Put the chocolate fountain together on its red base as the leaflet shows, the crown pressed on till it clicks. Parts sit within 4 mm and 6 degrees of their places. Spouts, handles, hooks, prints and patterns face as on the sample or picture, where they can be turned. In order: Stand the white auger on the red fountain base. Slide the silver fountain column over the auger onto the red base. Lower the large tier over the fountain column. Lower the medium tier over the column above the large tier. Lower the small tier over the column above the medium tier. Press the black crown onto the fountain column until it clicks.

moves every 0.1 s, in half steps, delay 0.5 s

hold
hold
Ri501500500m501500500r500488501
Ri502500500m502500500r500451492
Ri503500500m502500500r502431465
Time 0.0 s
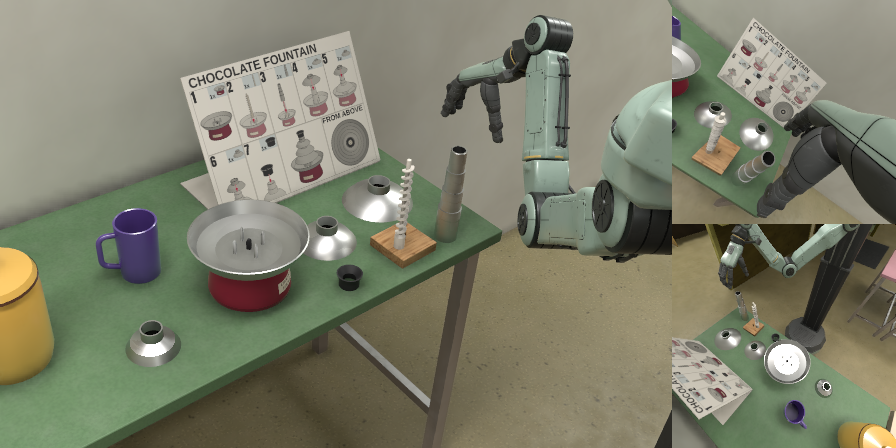C537 R582702615500600500436500576115t519487648i527625649m505626650r484626645e605706534

Rm502500500r503443438
Rr504475447
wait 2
R498500500i500499500
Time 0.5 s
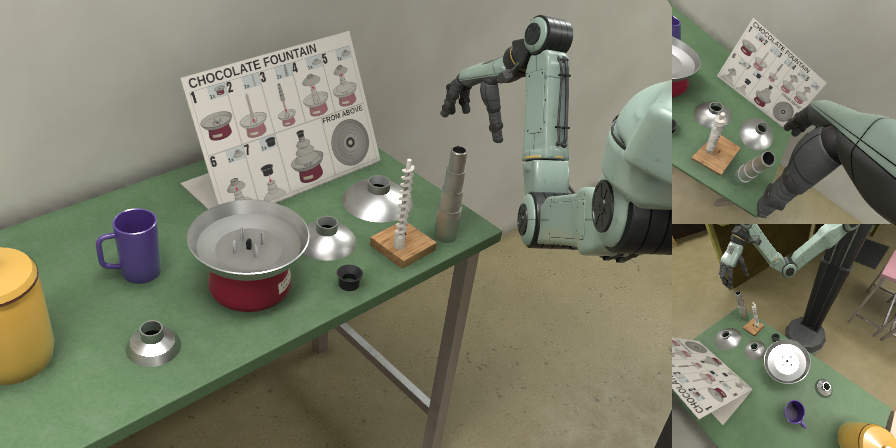C537 R582702615500600500436500577115t519487648i530625649m507626650r484560621e605706534

R487502494t500504501i500494501m500496500
R471504488500502500500t500507501i500491501m500493500
R453510479500504500500t500509501i500490500m500490500
R434516470500506500500t500510500i500490500m500490500
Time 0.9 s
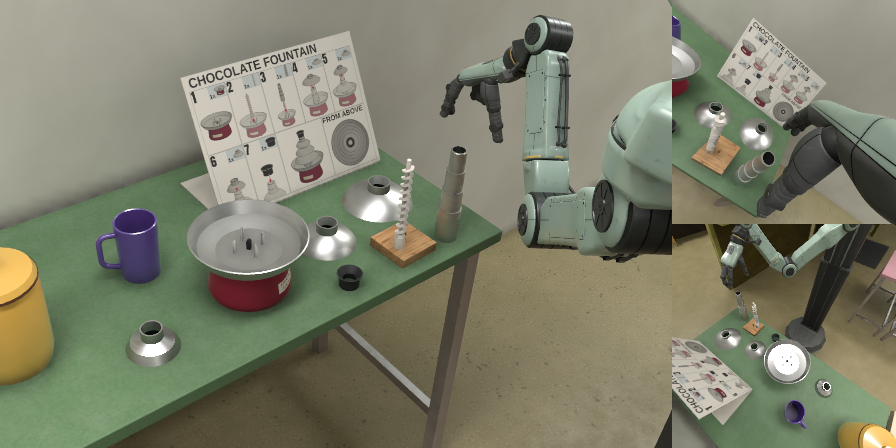C537 R582702615500600500436500577115t519487647i530625649m508626650r487548581e605706534

R420516466t500510500i500490500m500490500
R416516464t500510500i500490500m500490500
R418514464500498500500t500510500i500490500m500489500
R426512469500494500500t500511500i500490500m500489500
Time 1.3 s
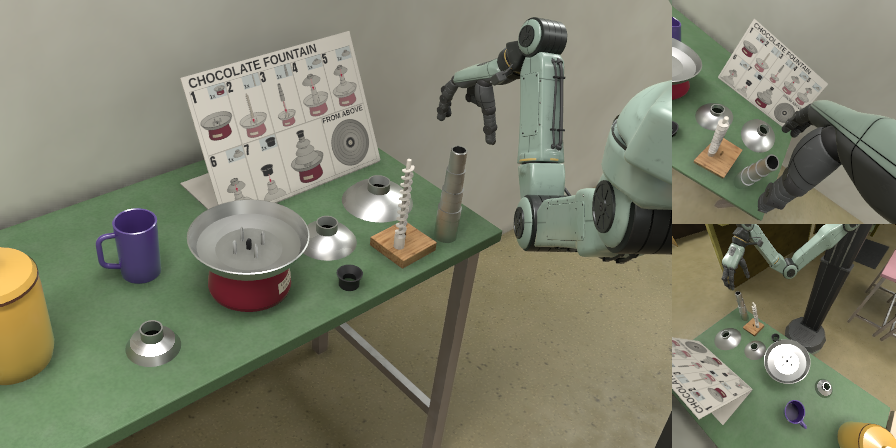C537 R576703612500600500437500578103t520494649i530615650m508618650r487548580e601708532

R443510477t500510500i500496500m500495500
R464512485t500503500i500497500m500495500
R483510491500498502500t500503500m500496500
Rt500507499i500495499m500495499r500501498
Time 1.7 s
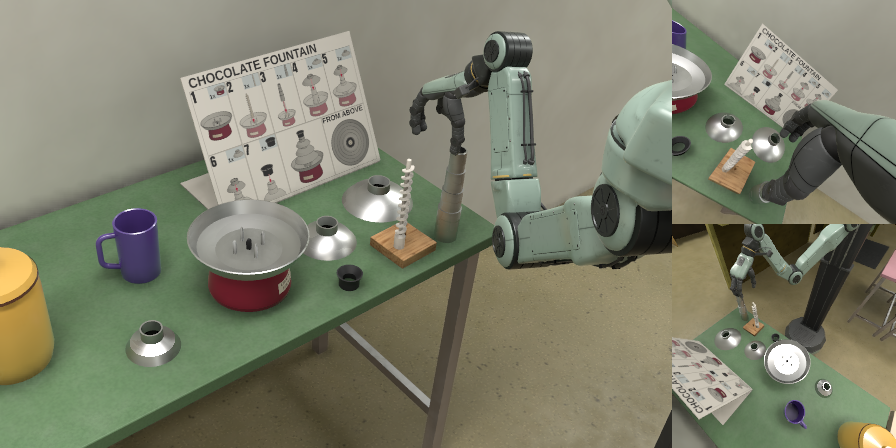C537 R558707604500600500438500578077t520507649i530601650m508605650r487548580e591713526

Rt499500500i500499500m500499500r500501499
Rt500503500i500499500m500498500
Rt500498500i500502500m500501500
hold
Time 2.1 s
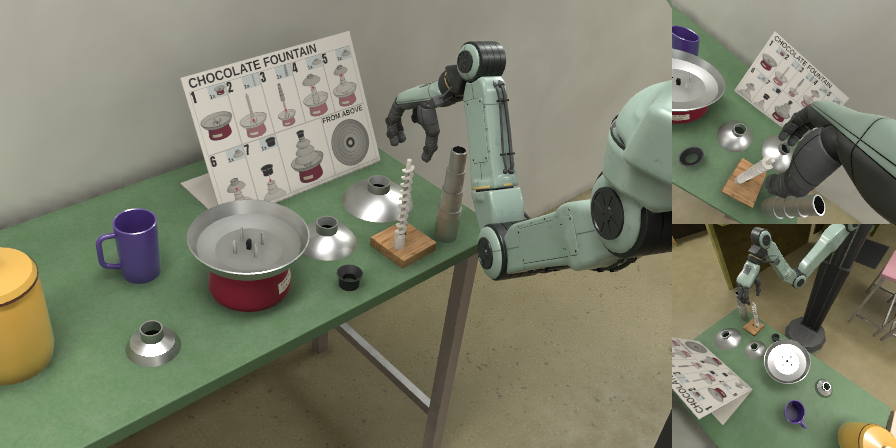C537 R549709600500600500436500577060t520516649i530595650m508596650r487548580e587715523

R500502500t500501500i500498500m500498500
R500516500t500505500i500494500m500494500
R500534500t500509500i500491500m500491500
R500556500t500511500i500490500m500490500
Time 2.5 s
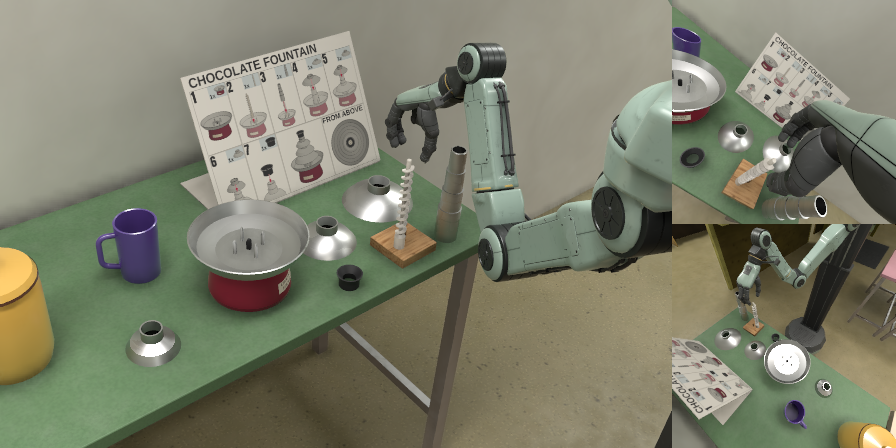C537 R549709600500600500436500577056t520519649i530594650m508594650r487549579e587715523

R500574500t500510500i500490500m500490500
R500578498t500509500i500489500m500490500
R500568498t500510500i500489500m500489500
R500548500t500510500i500495500m500495500
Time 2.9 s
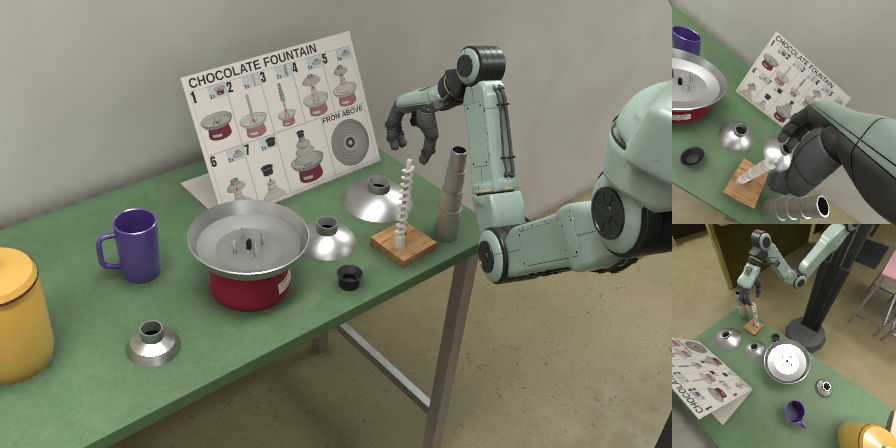C537 R549713600500600500436500577047t520523649i530589650m508589650r487549579e587717521

R500528500t500503500i500496500m500496500
Rt500505498i500496499m500496499
R500504500t502520492i498488496m500489495r500500497
Rt504535485i497483493m499483491
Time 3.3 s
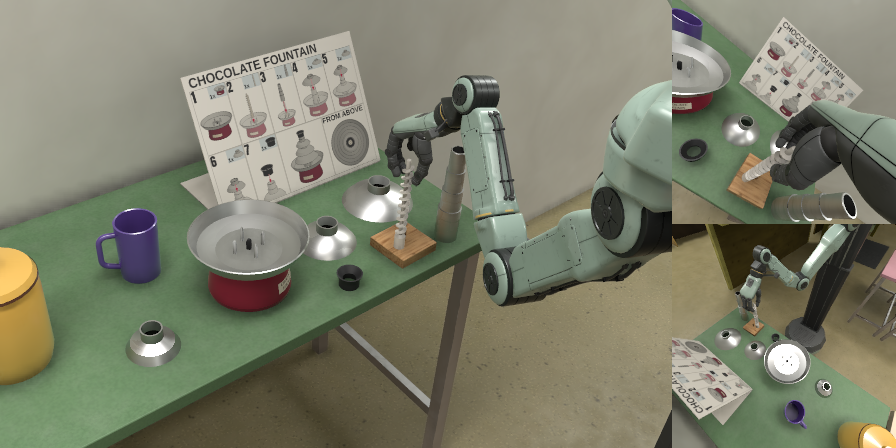C537 R549730600500600500436500576018t520536649i530574650m508574650r487549579e589723513

Rt504538483i497482492m499481490r500500496
Ri497481493m499481491r500500497
Rr500500497
Rm498480491r500500497
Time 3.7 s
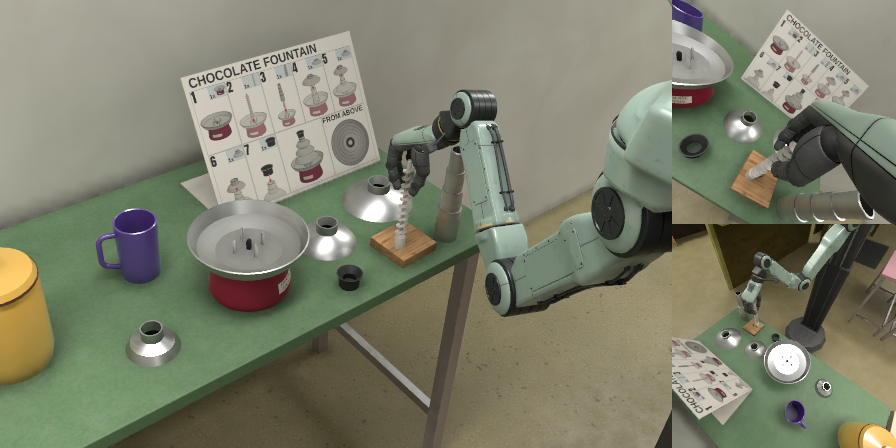C537 R549733600500600500436500577015t520538648i531572650m508573650r487549579e590725512

Ri497481492r500500497
Rt504535484r500501497
Rt504534485m501481490r500501497
Rt503533486i496484493r500501497
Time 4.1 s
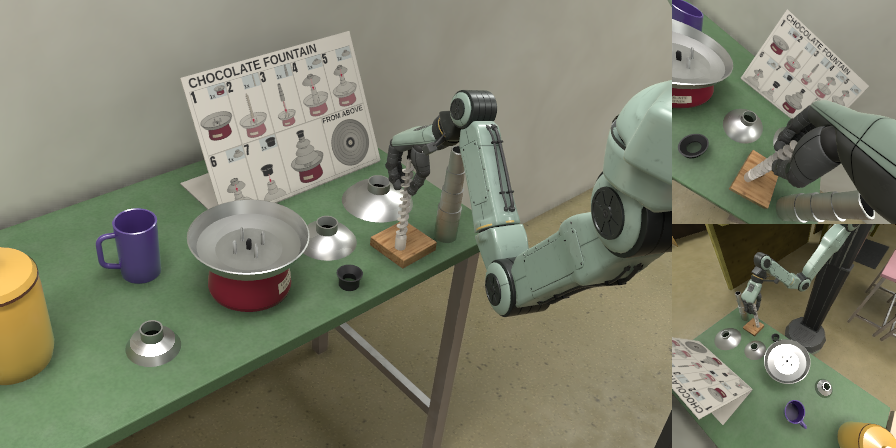C537 R549733600500600500436499577013t520540648i531571650m508573650r487549574e590725512

Rt503530488i496485494m500482491
R500498500t502525491i496488496m499484493r499501498
R500484500t501521492i496490496m499485493r499502499
R500464500t501521493
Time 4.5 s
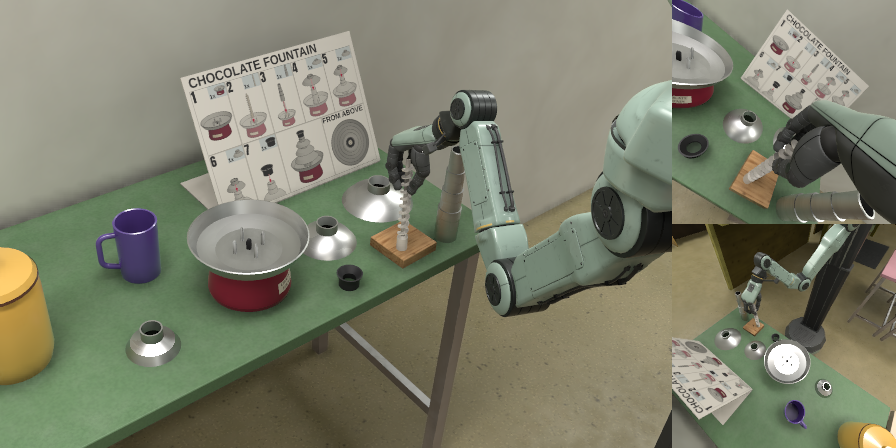C537 R549733600500600500436500577012t520541647i532570649m507573650r487550570e590725512

R494440499500502500500m500486494
R487424494500504500500t502523492i497488496m500485493
R462422486500510498500t502525491
R434428478500514500500
